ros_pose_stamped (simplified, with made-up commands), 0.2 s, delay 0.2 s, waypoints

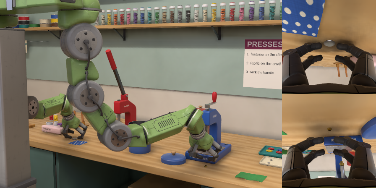R 591 -429 45, 64 -2 -77, 4 100 0, 21, tips 18 -19 131, 18 19 131, -18 19 131, -18 -19 131. L 631 335 11, 53 17 -83, -31 95 0, 33, tips 18 25 130, 18 -24 130, -18 -24 131, -18 24 131. Camera -763 -949 511, 84 52 -14, 53 -85 0
right_pose: {position: {x: 0.5908, y: -0.4286, z: 0.0447}, orientation: {x: 0.017, y: 0.940, z: -0.004, w: 0.340}}
right_gripper: {position: 0.0214}
right_thumb: {thumb_x: 0.0184, thumb_y: -0.0187, thumb_z: 0.1309}
right_index: {index_x: 0.0184, index_y: 0.0187, index_z: 0.1307}
right_middle: {middle_x: -0.0184, middle_y: 0.0187, middle_z: 0.1307}
right_ring: {ring_x: -0.0184, ring_y: -0.0187, ring_z: 0.1308}
left_pose: {position: {x: 0.6306, y: 0.3351, z: 0.0108}, orientation: {x: -0.150, y: 0.945, z: 0.046, w: 0.288}}
left_gripper: {position: 0.0331}
left_thumb: {thumb_x: 0.0184, thumb_y: 0.0247, thumb_z: 0.1303}
left_index: {index_x: 0.0184, index_y: -0.0245, index_z: 0.1303}
left_middle: {middle_x: -0.0184, middle_y: -0.0245, middle_z: 0.1306}
left_ring: {ring_x: -0.0184, ring_y: 0.0242, ring_z: 0.1305}

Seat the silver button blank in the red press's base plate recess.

right_pose: {position: {x: 0.5905, y: -0.4288, z: 0.0447}, orientation: {x: 0.023, y: 0.940, z: -0.003, w: 0.340}}
right_gripper: {position: 0.0224}
right_thumb: {thumb_x: 0.0184, thumb_y: -0.0186, thumb_z: 0.1310}
right_index: {index_x: 0.0184, index_y: 0.0190, index_z: 0.1309}
right_middle: {middle_x: -0.0184, middle_y: 0.0190, middle_z: 0.1309}
right_ring: {ring_x: -0.0184, ring_y: -0.0190, ring_z: 0.1309}
left_pose: {position: {x: 0.6308, y: 0.3359, z: 0.0097}, orientation: {x: -0.144, y: 0.945, z: 0.043, w: 0.292}}
left_gripper: {position: 0.0229}
left_thumb: {thumb_x: 0.0184, thumb_y: 0.0187, thumb_z: 0.1303}
left_index: {index_x: 0.0184, index_y: -0.0169, index_z: 0.1300}
left_middle: {middle_x: -0.0184, middle_y: -0.0195, middle_z: 0.1306}
left_ring: {ring_x: -0.0184, ring_y: 0.0192, ring_z: 0.1305}
